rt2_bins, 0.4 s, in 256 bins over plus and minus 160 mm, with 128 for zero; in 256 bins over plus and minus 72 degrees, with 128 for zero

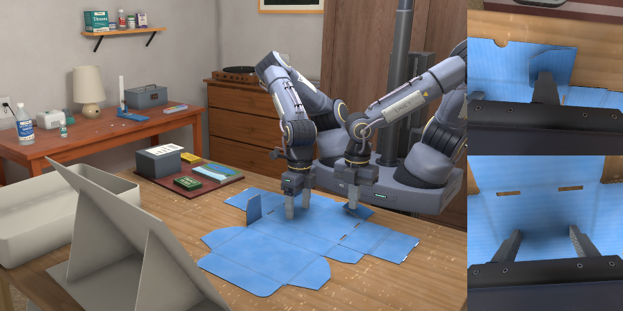R 513 -47 15, 0 0 -100, -100 -1 0, 76. L 416 73 31, 0 0 -100, 0 100 0, 0. Base. Camera 1479 532 570, -72 -61 -33, -64 77 -1

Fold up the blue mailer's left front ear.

0 128 128 128 128 128 128 79 108 129 130 128 128 100 254 128 128 128
